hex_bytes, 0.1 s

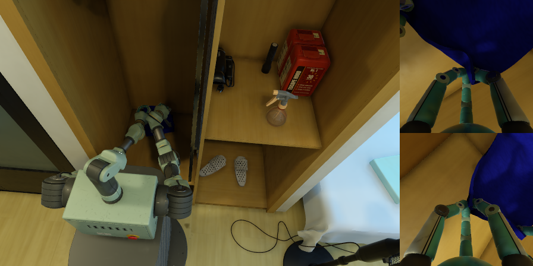R -132 1300 1040, 18 56 81, -97 24 5, 0, tips 0 -5 147, 9 7 149, -6 2 147. L -261 1320 1051, 8 24 97, -5 97 -24, 0, tips 0 9 148, 3 -6 147, -6 -3 148. Camera 2003, 5 83 55, 100 -6 0

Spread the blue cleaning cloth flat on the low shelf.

9118467CD7B47D376CAE980080080080080080080080080080E8F27747BF83A811ACD800800800800800800800800800
